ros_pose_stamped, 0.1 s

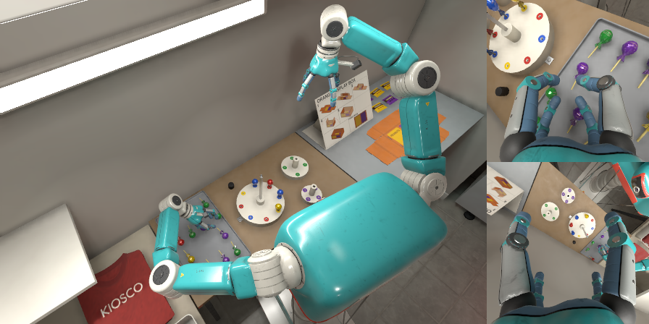R 402 -115 617, 0 0 -100, 0 100 0, 126, tips 0 -73 123, 72 0 123, 0 72 123, -72 0 123. L 400 329 101, -26 -58 -77, -97 13 23, 38, tips 0 26 123, 25 0 123, 0 -26 123, -26 0 123. Base. Camera -134 410 1163, 56 -26 -79, -45 -89 -3
right_pose: {position: {x: 0.4021, y: -0.1154, z: 0.6175}, orientation: {x: 0.000, y: -1.000, z: 0.000, w: 0.002}}
right_gripper: {position: 0.1261}
right_thumb: {thumb_x: 0.0000, thumb_y: -0.0726, thumb_z: 0.1232}
right_index: {index_x: 0.0724, index_y: 0.0000, index_z: 0.1233}
right_middle: {middle_x: 0.0000, middle_y: 0.0724, middle_z: 0.1233}
right_ring: {ring_x: -0.0724, ring_y: 0.0000, ring_z: 0.1233}
left_pose: {position: {x: 0.4003, y: 0.3293, z: 0.1008}, orientation: {x: 0.647, y: -0.683, z: 0.131, w: 0.313}}
left_gripper: {position: 0.0383}
left_thumb: {thumb_x: 0.0000, thumb_y: 0.0258, thumb_z: 0.1231}
left_index: {index_x: 0.0253, index_y: 0.0000, index_z: 0.1231}
left_middle: {middle_x: 0.0000, middle_y: -0.0259, middle_z: 0.1233}
left_ring: {ring_x: -0.0262, ring_y: 0.0000, ring_z: 0.1232}
base: {forward: 0.0000, left: 0.0000, turn_left: 0.000}

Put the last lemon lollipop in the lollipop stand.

right_pose: {position: {x: 0.4021, y: -0.1155, z: 0.6175}, orientation: {x: 0.000, y: -1.000, z: 0.000, w: 0.002}}
left_pose: {position: {x: 0.3711, y: 0.3816, z: 0.0974}, orientation: {x: 0.620, y: -0.743, z: 0.099, w: 0.233}}
left_gripper: {position: 0.0380}
left_thumb: {thumb_x: 0.0000, thumb_y: 0.0258, thumb_z: 0.1230}
left_index: {index_x: 0.0250, index_y: 0.0000, index_z: 0.1231}
left_middle: {middle_x: 0.0000, middle_y: -0.0262, middle_z: 0.1234}
left_ring: {ring_x: -0.0266, ring_y: 0.0000, ring_z: 0.1231}
base: {forward: 0.0001, left: 0.0000, turn_left: 0.000}
